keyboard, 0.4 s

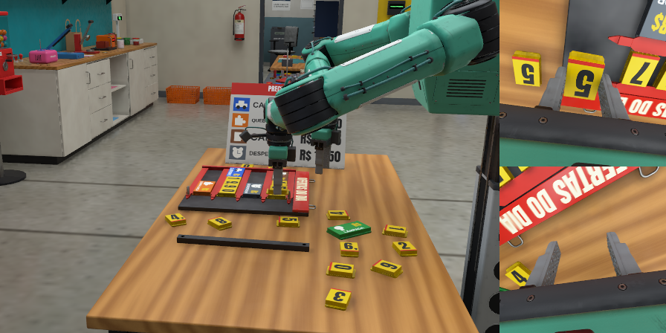R 221 452 1565, -1 100 1, 41 -1 91, 58. L 83 471 1425, 0 100 0, 11 0 99, 39. Base. Camera 1403, 0 28 96, 100 -1 0

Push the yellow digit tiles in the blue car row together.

R> d12 r1 w5 L> a4 w10 x10
